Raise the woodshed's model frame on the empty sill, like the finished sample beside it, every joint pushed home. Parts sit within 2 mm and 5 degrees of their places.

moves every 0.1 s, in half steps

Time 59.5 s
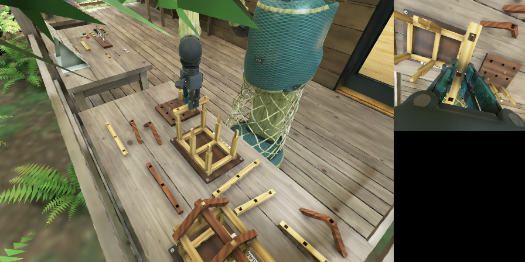C544 R491635432499600500439499580019e489514534

hold
hold
hold
R498504502
R498510502
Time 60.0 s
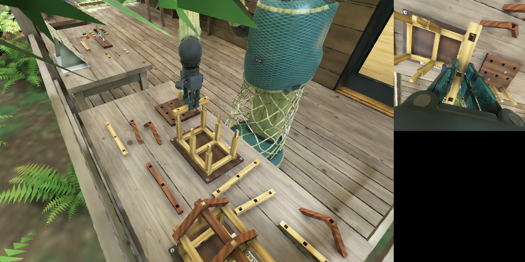C544 R491635432499600501440499580019e489514534

R500512500
R500510500
R500506500
hold
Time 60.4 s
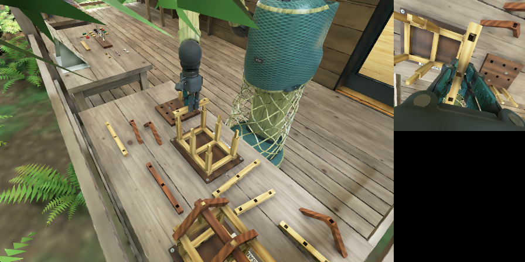C544 R490637432499600501440499580019e489515533

hold
R502514500
R500528500e492514492
R500536500e490516490
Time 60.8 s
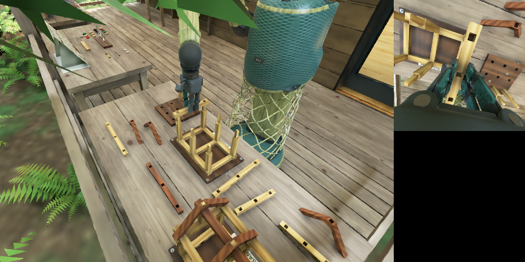C544 R490639432499600500440499580020e489516532

R500536500
R500522500
R502512500500500500500
hold
